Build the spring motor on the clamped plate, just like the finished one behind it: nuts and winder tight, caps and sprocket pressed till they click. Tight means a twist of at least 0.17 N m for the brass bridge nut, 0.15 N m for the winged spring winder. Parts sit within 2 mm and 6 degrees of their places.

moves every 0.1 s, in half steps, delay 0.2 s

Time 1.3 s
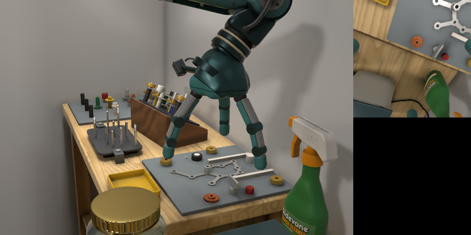C519 R523562404500600500596500527148t500416653i573542653m427542653e478482414

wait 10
R503506495502496497500t500506500i495497500m505497500
R505514489502492492500t500512500i490494500m510494500
R502522485503484488500i490494500m510494500
R498528487503476483500t500509500i491495500m509495500
R488530497501466479500t500506500i491495500m509495500
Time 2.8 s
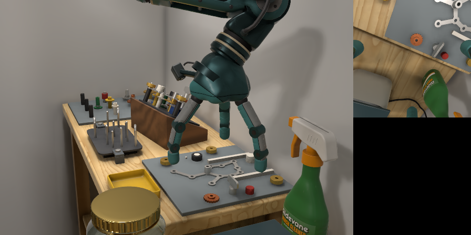C519 R524564402504600501595496531135t500424653i566538653m434538653e477485414

R476528509498460477500t500505500i491495500m509495500
R464522527494456480500t500505500i491495500m509495500
R459512540492454483500t500507500i491495500m509495500
R454506552491454485500t500508500i490495500m510495500
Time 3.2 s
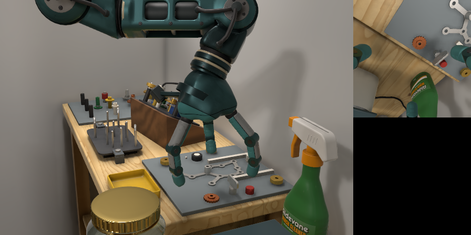C519 R521570402517598504583484554113t500432653i555532653m445532653e463502415

R451500557488454488500t500508500i490494500m510494500
R451494561489454491500t500508500i490494500m510494500
R450490566490452494500t500508500i490494496m510494496
R450488566490452496500t500508500i490494491m510494491
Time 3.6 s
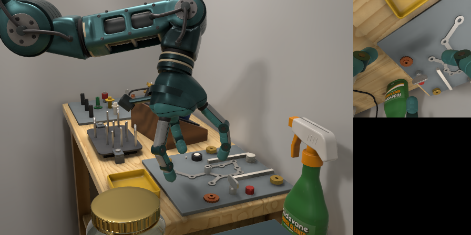C519 R511571413525597504559482579091t500441653i544526653m456526653e444516422

R452486567492452498500t500508500i490494487m510494487
R454484568494452499500t500511496i490494487m510494487
R454484568493452500500t500512491i491495491m509495491
R453482565492452502500t500512488i491495496m509495496
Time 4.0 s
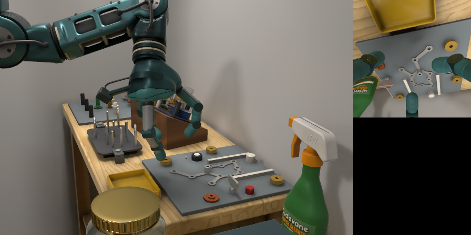C519 R501568427526596506528487595064t500451653i531518643m469518643e429522426

R456482564492452502500t500512487i493496499m507496499
R456482564492452505500t500511492
R457484563494452506500t500508496
R458484561494452506500t500506499
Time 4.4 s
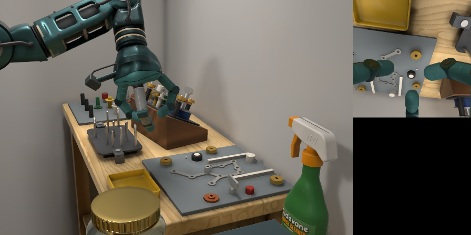C519 R492564441522597508494493600038t500467639i521512637m478512637e420524428

R458484561493452507500t500505499
R458482561491452506500t500498500i493496496m507496496
R459482559491452506500t500502500i500500499m500500499
R459484559492452509500i501501500m499501500
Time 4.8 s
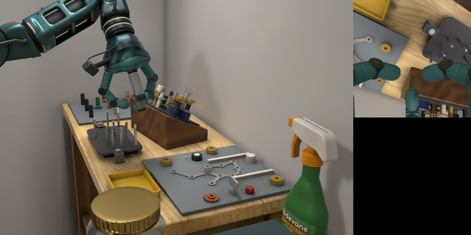C519 R482561454514599509461497592031t500475637i520512637m480512637e416525429

R459486559492452509500
R457486558490452508500
R456486555491454506500
R461486549493460507500
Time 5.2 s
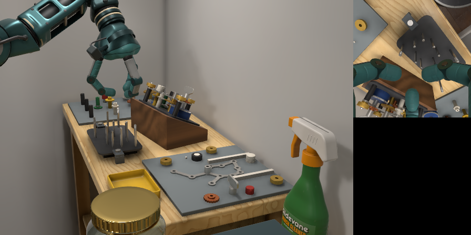C519 R474558466506600506432500573030t500476637i520511636m480511636e415525432

R469488539493466507500
R478492529494474506500
R484496518498484503500
R492498509499492502500
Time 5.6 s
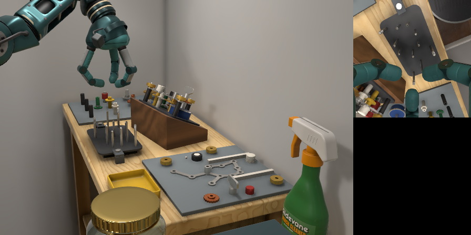C519 R466555475501600501414500552030t500476637i520512636m480512636e414524435

hold
hold
hold
R494504517500492500500t500501499
R488510539500482500500t500505497i494497497m506497497
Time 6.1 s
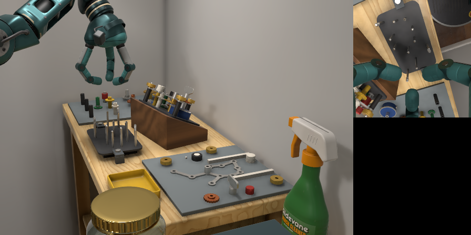C519 R465554477500600500412500547030t500476637i520512636m480512636e414524437

R480516563500472500500t500503500i499499501m501499501
R474520576503466499500t500504499i495497498m505497498
R472522584503462499500t500509496i488493493m512493493
R472522584500460500500t500500499i498499500m502499500
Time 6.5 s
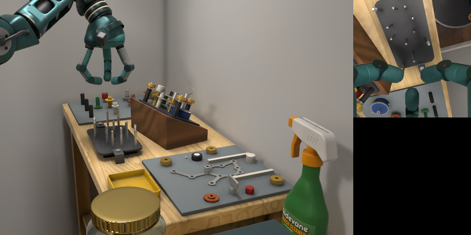C519 R462556484500600499407500537023t500480635i517510635m483510635e414524439

R474522585500460500500t500505498i493496497m507496497
R472522584502460501500t500495504i507504505m493504505
R472522584502460501500t500497503
R472520584503460499500
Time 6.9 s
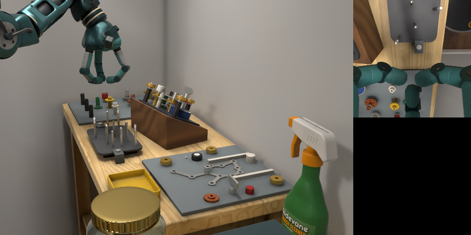C519 R457561502500600499400500510013t500483634i512507633m488507633e414522446

R472520584503460499500
R472522584502462501500
R474522585502462501500
R474522585503460499500
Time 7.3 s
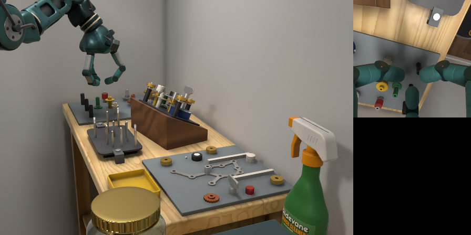C519 R451566519500600500402500481022t500481637i517510636m483510636e414519454

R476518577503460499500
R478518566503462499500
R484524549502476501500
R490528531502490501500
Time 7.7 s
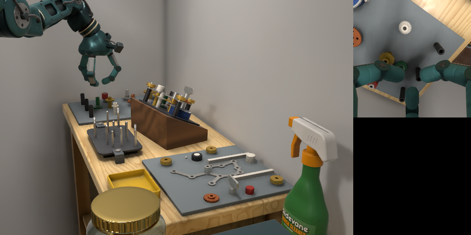C519 R446570536500600500411500454023t500480637i517510636m483510636e414514464

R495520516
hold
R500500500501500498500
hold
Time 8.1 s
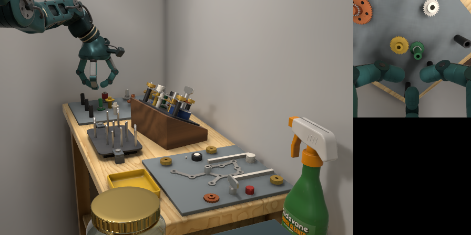C519 R443575544500600500417500444023t500480637i517510636m483510636e414510470

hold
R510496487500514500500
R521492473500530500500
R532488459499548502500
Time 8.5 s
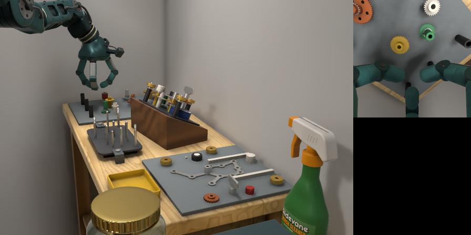C519 R443575544500600500417501444023t500480637i517510636m483510636e414510470

R537490452499556502500
R530502460500546500500
R519514474498526499500
R508512486
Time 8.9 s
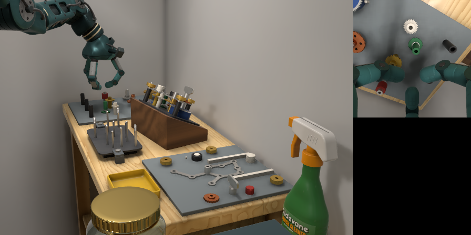C519 R449573537500600501404500471023t500480637i517510636m483510636e415511467

hold
R500500500500500500500
hold
R500504500t500502500i498499500m502499500
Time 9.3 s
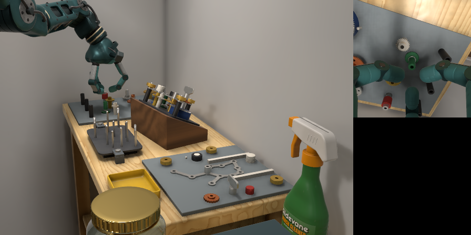C519 R451575533500600500402500482023t500480637i517510636m483510636e416512466

R500518500t500503499i497498499m503498499
R500532500t500502500i498499500m502499500
R500538500t500502499i497499499m503499499
R499534502t500500501i500500501m500500501
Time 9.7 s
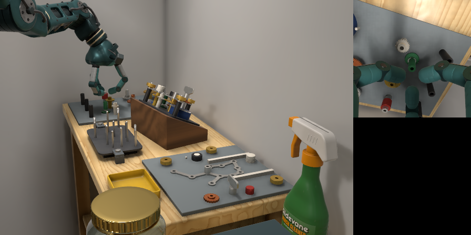C519 R451577533500600500402500483019t500482636i515509636m484509636e416512467

R500522500
Rt500499500
hold
R500500500t500503500i497498500m503498500
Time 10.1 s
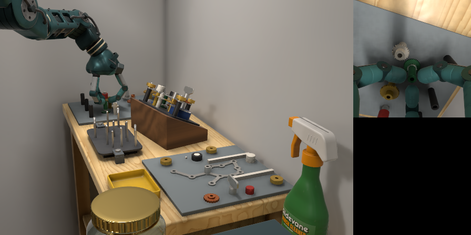C519 R451583533500600500402500482018t500483637i515509637m485509637e417511468

Rt500505500i495497500m505497500
hold
Rt500505500i495497500m505497500
Rt500504500i495497499m505497499
Rt500500499i498499498m502499498
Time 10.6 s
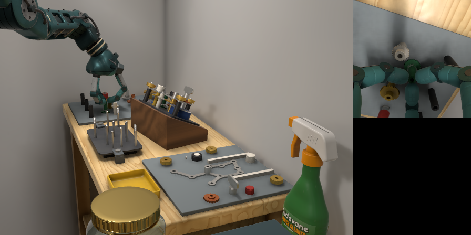C519 R451583533500600500402500482010t500486637i511507637m489507637e417511468

Rt500502497i495497495m505497495
hold
Ri496498497m504498497
Rt500503498m505497497
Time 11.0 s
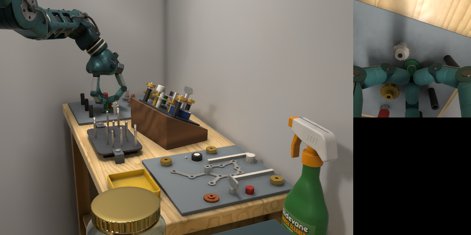C519 R451583533500600500402500482007t500487636i509505636m490506637e417511468

Rt500504498i495497497m505497496
Ri495497496m506496495
hold
R500498500t500505497i493496495m507495495
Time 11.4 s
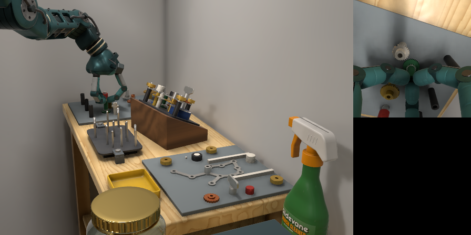C519 R451583533500600500402500482006t500487636i509505636m490506636e417511468

R501476498
R501450494
R501434472500504500500t500506496m508495494
R501434449500510500500
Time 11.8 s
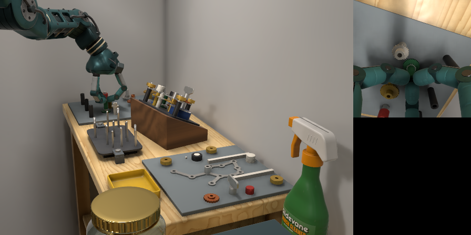C519 R451581533500600500402500483006t500487636i509505636m490505636e416511467

R500454427500520500500
R501476414500530500500
R504488399499536502500
R507490389499538502500
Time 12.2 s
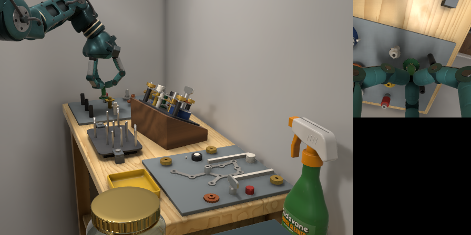C519 R451569524500600501401500490006t500487636i509505636m491505636e415517459

R515490385497538501500
R522490384498536499500
R530490387498536499500
R538492389499536502500
